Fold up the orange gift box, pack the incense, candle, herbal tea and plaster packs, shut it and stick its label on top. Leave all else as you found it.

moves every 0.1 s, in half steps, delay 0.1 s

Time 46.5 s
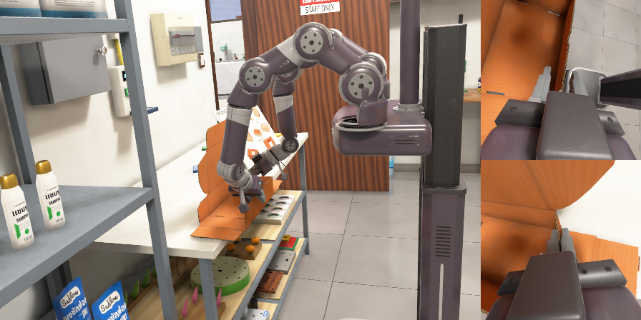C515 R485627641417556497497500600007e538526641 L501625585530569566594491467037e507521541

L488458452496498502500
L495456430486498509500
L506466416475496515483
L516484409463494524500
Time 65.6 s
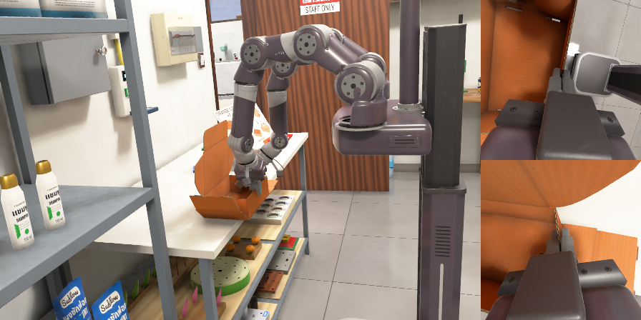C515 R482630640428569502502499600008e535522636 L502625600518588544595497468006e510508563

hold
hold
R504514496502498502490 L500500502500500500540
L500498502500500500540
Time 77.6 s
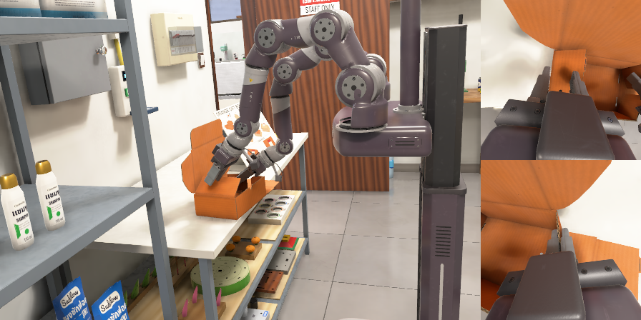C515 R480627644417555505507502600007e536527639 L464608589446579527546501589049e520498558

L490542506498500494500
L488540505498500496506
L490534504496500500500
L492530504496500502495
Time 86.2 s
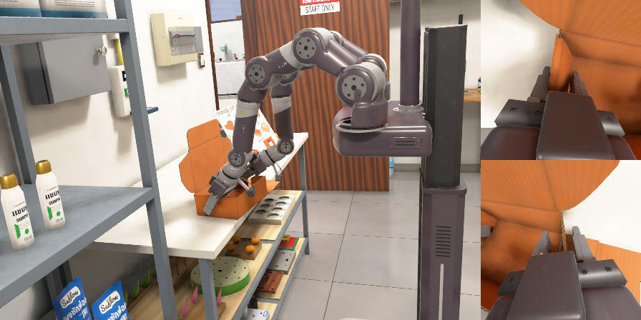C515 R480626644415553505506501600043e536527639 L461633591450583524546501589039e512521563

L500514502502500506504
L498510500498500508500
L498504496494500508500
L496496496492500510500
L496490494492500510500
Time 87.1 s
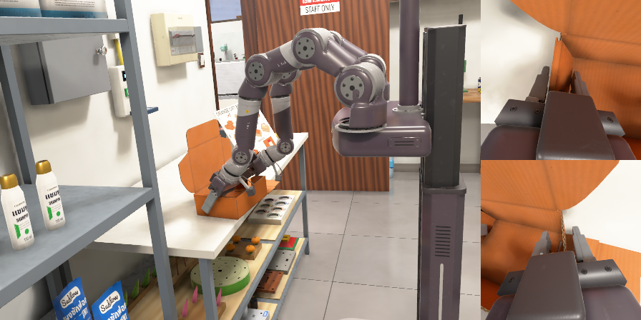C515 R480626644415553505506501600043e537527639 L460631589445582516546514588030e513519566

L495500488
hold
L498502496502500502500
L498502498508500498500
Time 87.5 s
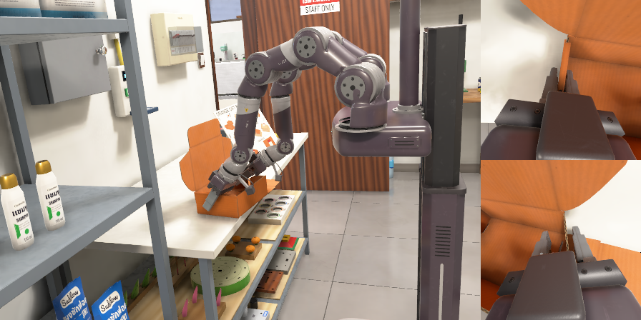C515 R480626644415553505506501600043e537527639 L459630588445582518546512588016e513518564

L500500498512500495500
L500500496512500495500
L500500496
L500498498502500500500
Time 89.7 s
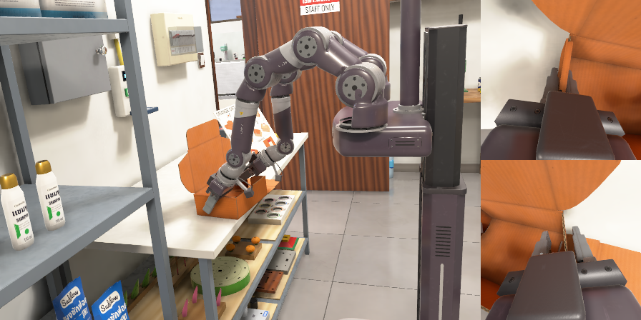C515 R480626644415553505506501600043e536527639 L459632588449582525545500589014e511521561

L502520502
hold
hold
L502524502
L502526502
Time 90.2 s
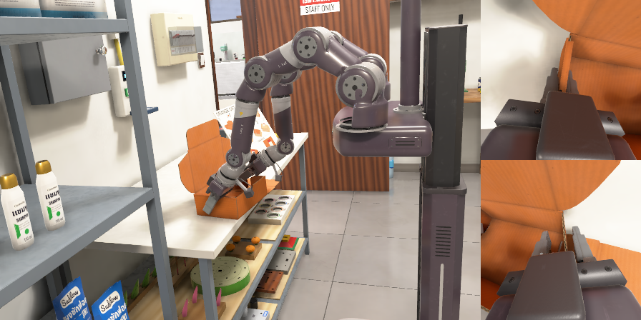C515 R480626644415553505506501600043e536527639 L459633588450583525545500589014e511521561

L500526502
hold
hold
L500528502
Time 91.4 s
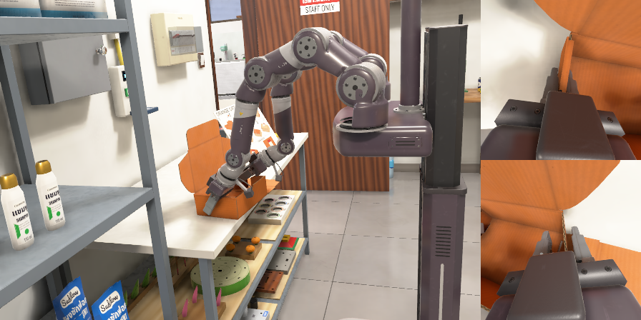C515 R480626644415553504506501600037e536527639 L459633588451583525545500589014e511522561

R500512498500500500497
hold
R498510500502500502497
hold
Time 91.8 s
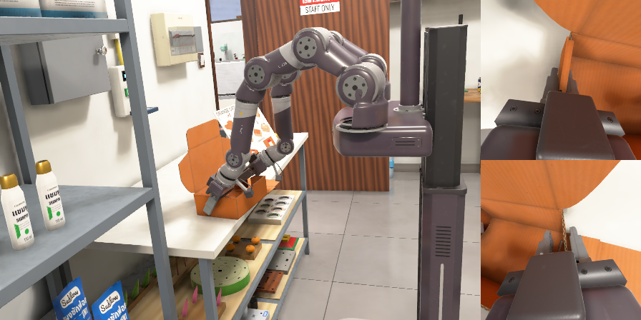C515 R480627643416554504505501600031e536527639 L459633588451583525545501589014e511522561

R500514500502500498497 L500516504502500506500
R502520500500500494500
R502524500500500490497
R502528500501500486500
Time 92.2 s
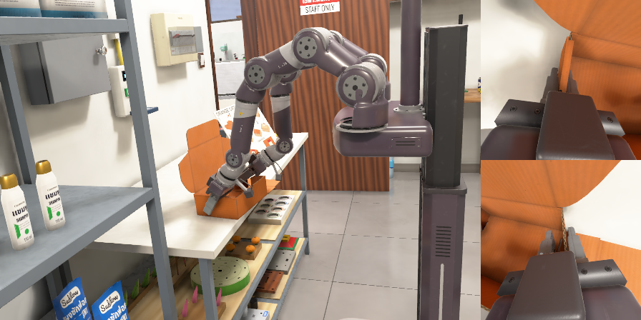C515 R481628643418558504506502600025e536527639 L459633588451583525545500589014e511522561

R502528500501500486497
R502526500501500488500
R502524500502500490497
R502522500502500494500
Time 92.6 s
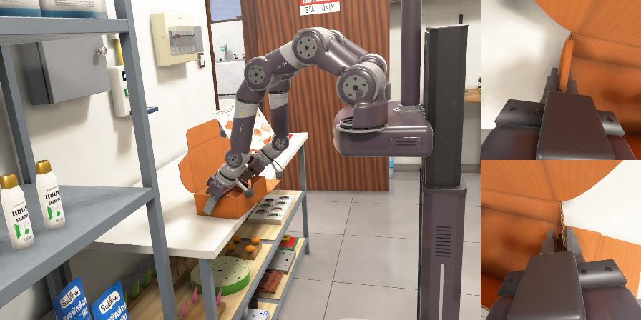C515 R482631643426568503505502600019e535524639 L459633588451583525545500589014e511522561

R500518500502500498497
hold
R498514502504500504497
hold
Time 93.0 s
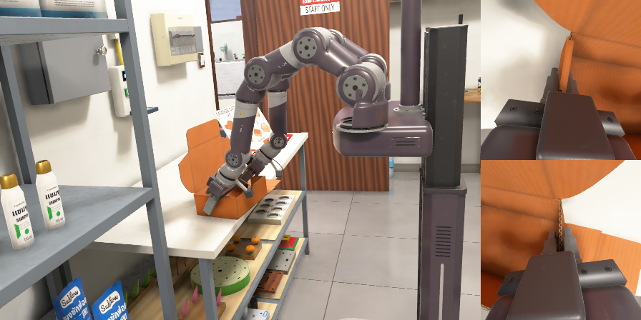C515 R482631643429571502505502600013e535523638 L459633588451583525545500589014e511522561

R498514500502500506497
hold
R496514498502498504497
hold
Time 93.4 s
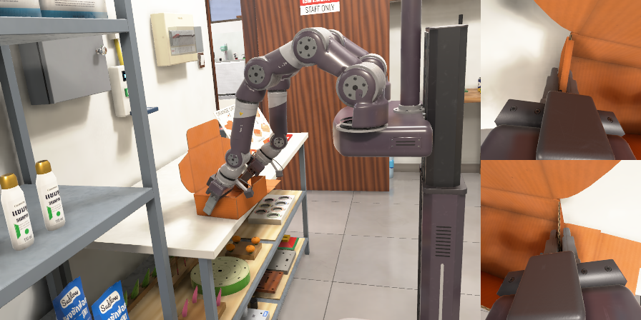C515 R482631644429571503506502600011e535523638 L459633588451583525545500589014e511522561

R496514498
R496514498502498504512 L500516504500500506506
hold
R498514500502498506500
R496508502505500514500
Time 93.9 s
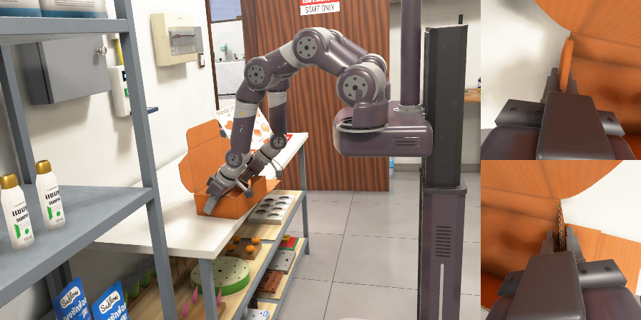C515 R482631643429571503506502600022e535523638 L459633588451583525545500589013e511522561

R494502504505504520500
R494498504505504524500
R494496502505504526500
R494496504505504526500
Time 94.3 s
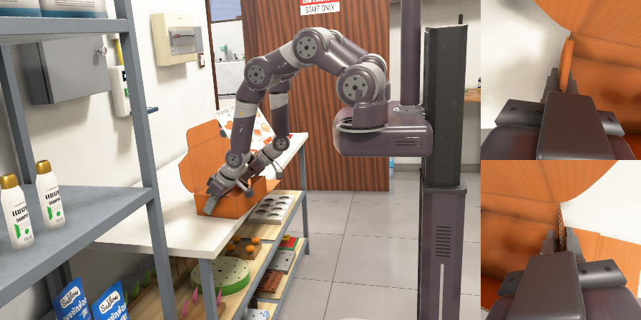C515 R481629644423564505508501600022e536525638 L459633588451583525545500589013e511522561

R496498504505504524496
R498504502503504516500
R498510500502502508496
hold
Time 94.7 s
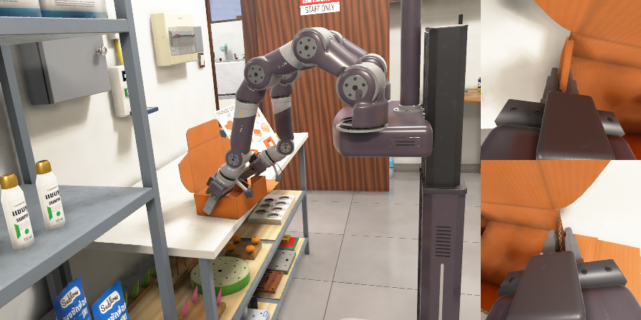C515 R481627645416553508511502599018e536528638 L459633588451583525545500589013e511522561

R500512500504500506496
R500512500
R500512500502500504497
hold
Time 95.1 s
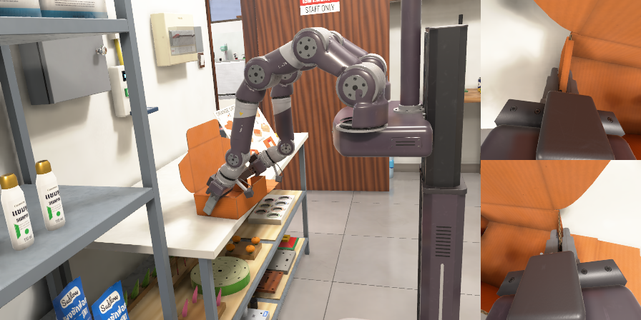C515 R481626645415552508511501599010e536528638 L459633588451583525545500589013e511522561

hold
hold
R498512498504498504497
L500510502
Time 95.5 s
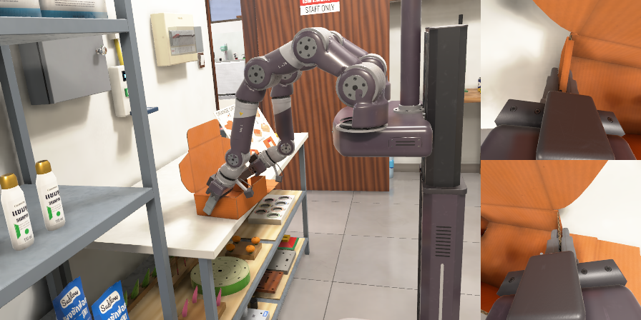C515 R481627645415553509511502599008e536528638 L459633588451583525545500589013e511522561

L500504504502500506510
L502498506502500506509
L502496508
L502498506
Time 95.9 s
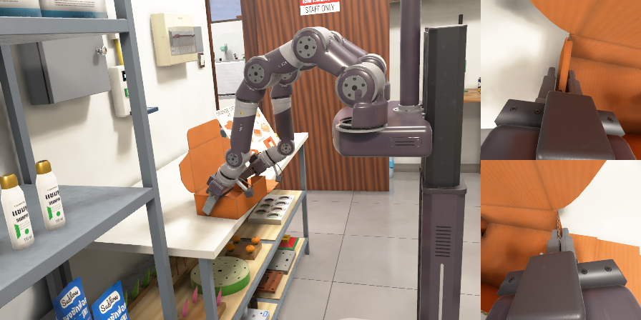C515 R481627645415553509512502599007e536528638 L459633589451583525546500589023e511521561

hold
R500516496504496500500
R500522496504496494500
R502528496504498490500
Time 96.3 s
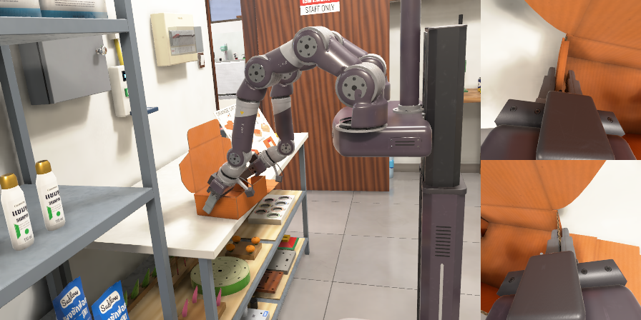C515 R481627645416553509512502599007e536528638 L460632589449582526546500589023e512521561

R502532496501498486500
R504534496501498484500 L498502502500500502497
R504536496501498484500 L498502502500500502496
R502536496499498484500
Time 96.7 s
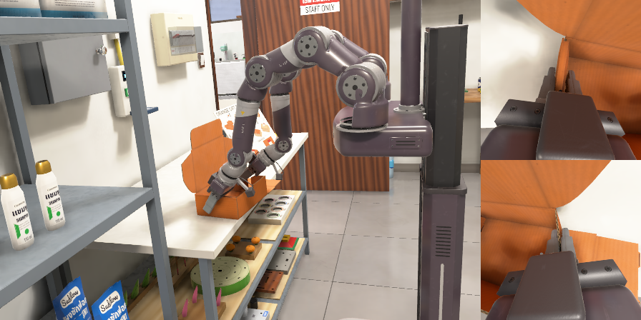C515 R482628645421561508511501599007e536525638 L460632589449582526545500589022e512521561

R502536496499498484500
R502534498499500488500
R502530498500500490500
R500528498
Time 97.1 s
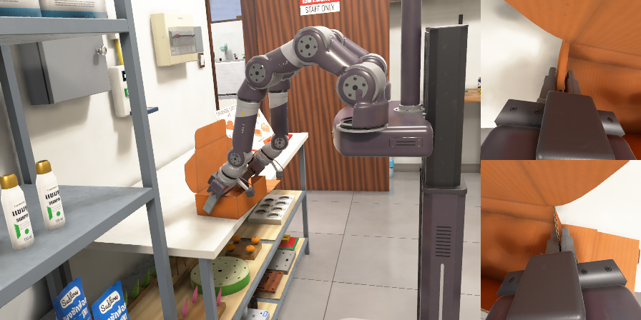C515 R483631645428569507510501599007e535523638 L460632589449582526545500589020e512521561

hold
hold
R500522498 L500498498488500507503
R500520496 L500492492480498511490
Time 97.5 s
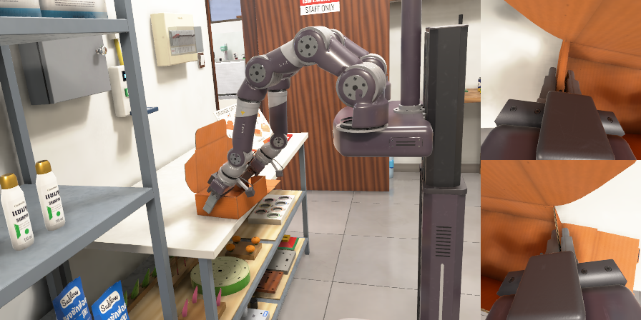C515 R483631645430571507510501599007e535522637 L460632589449582526545500589020e512521561

R500516496 L498492490486498507477
R500512494 L498496496494500502500
L498500494
hold
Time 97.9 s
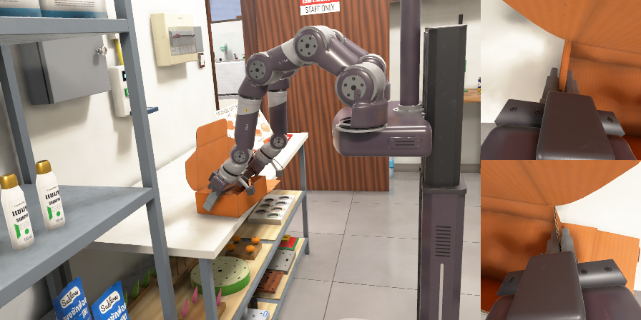C515 R483631645430571507511502599007e535522637 L459630588446582519545509589015e513519563

L500502496500500500500
L500502498504500498500
L500500498508500498500
L500500498508500496500
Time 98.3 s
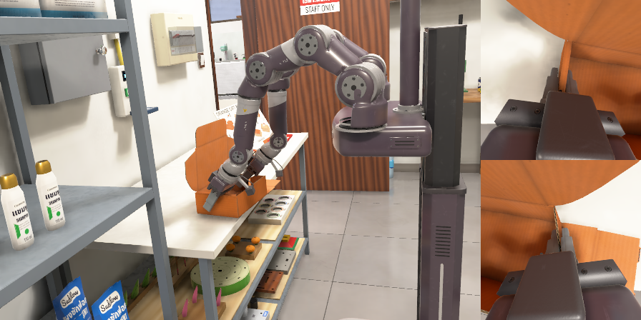C515 R483631645430571507511502599007e535522637 L460630588447582522545505589013e513519562

hold
hold
L500498498502500498500
hold
L500500498502500498507
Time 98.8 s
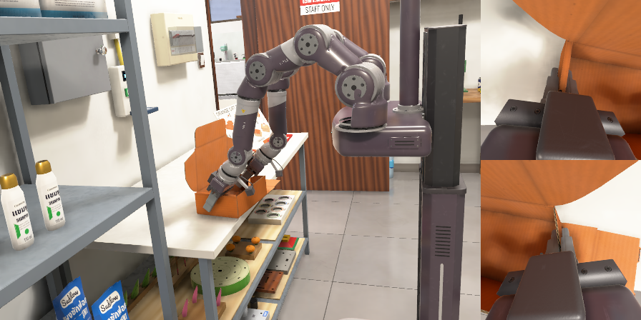C515 R483631644430571507511501599007e535522637 L459631588448582524544502590013e513519561

L500502498
L502506500
L502510500
L502512502
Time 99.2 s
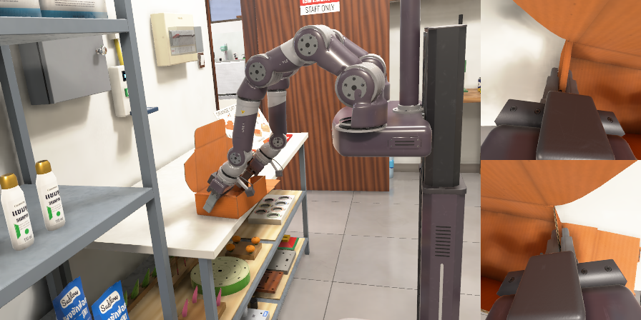C515 R482631644430571507511501599007e535522637 L459631588448582525544501590013e512520560

L502512504
L502516504
L502520506
L502522506498500500507
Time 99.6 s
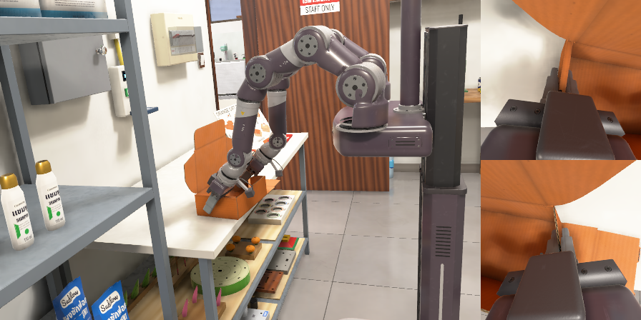C515 R482631644430571507511500599007e535522637 L459632588449582525544500590014e512521560

L502522506
Re498512500 Le508522502
hold
hold
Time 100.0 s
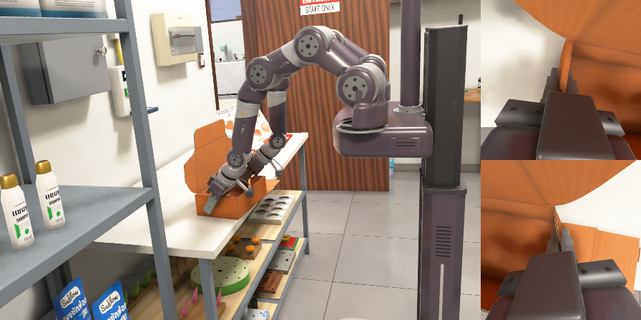C515 R482631644430571507511500599007e535522637 L460633588450583525545500590014e512522560

L502518506500500504500
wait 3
L502524508
L502528508
L502528508
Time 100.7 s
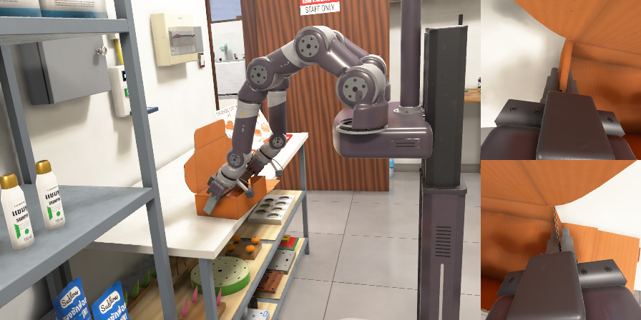C515 R482631644430571507511500599007e535522637 L460633588450583525545500590014e513522560

hold
hold
L500528504
L500528502
L498526500
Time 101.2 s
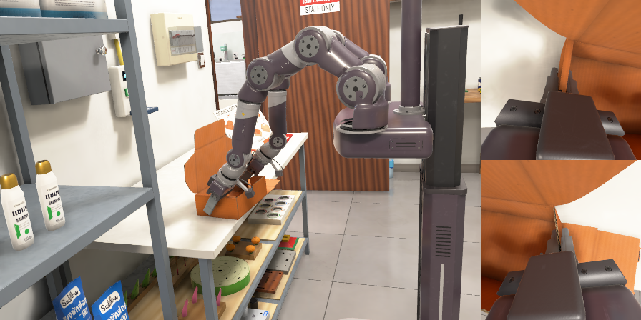C515 R483631644430571507511500599007e535522637 L460633588450583525545500590014e513522560

L498526498
L498526496
L496526494
hold
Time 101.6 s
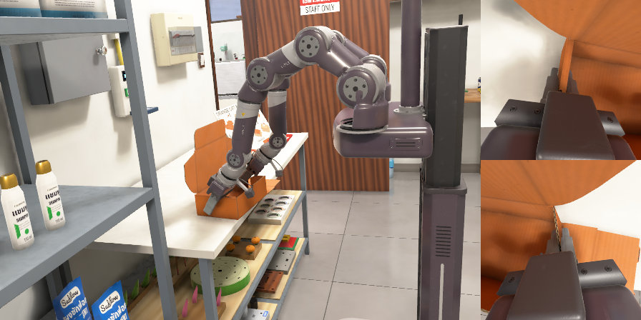C515 R483631644430571507511500599007e535522637 L460633588450583524545501590014e512522560

hold
hold
L498518498502500504490
L500510502
L500502504
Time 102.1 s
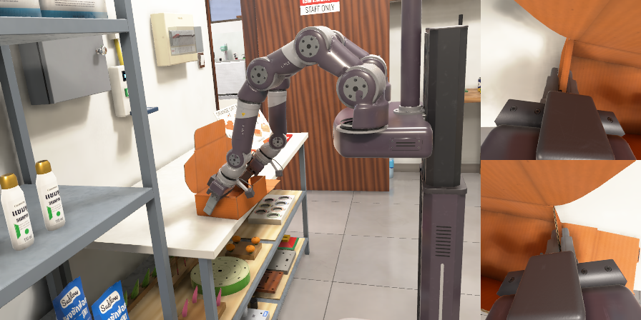C515 R483631644430571507511500599007e535522637 L460633588450583524544501590013e513522560

L500494506500500506510
L502492508500500506506
hold
L502500502
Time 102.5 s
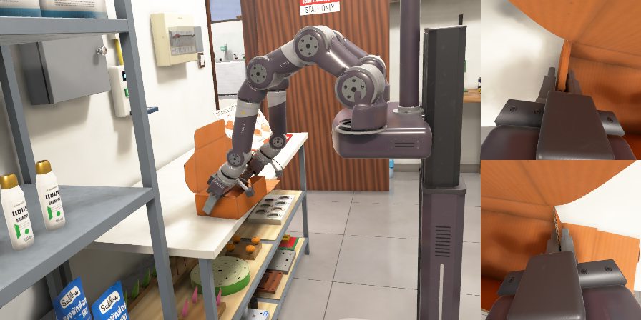C515 R483631644430571507511501599007e535522637 L459632588450583524544501590023e513521560

L502500502500500502490
L500500500500500502490
L500500502500502502493
hold
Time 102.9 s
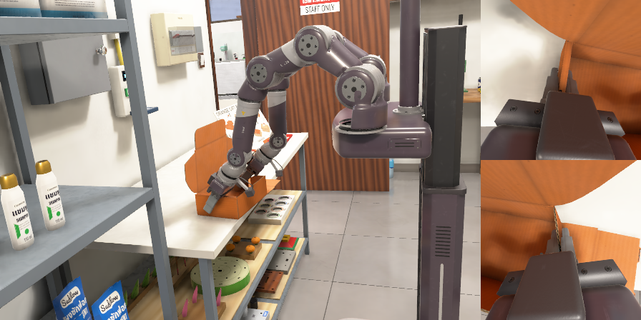C515 R483631644430571507511501599007e535522637 L460632588449582525544501590013e513521560

L500500500500500502500
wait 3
R500500500500500500500 L500498500500500500500
hold
hold
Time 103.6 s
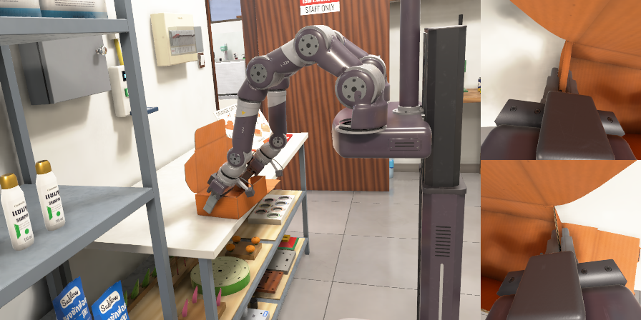C515 R483631645431572507511501599007e535522637 L459632588449582525545500590013e513521560

hold
hold
R502502498 L504500500500500500510
R502504498 L506500502502500500509
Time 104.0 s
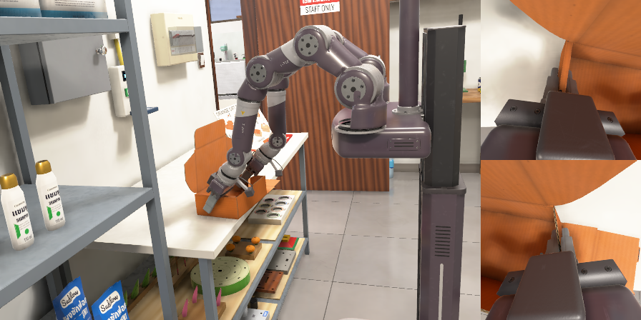C515 R482631645431572507511501599007e535522637 L459632588449582525544501590013e513521560

L506500502
hold
hold
hold
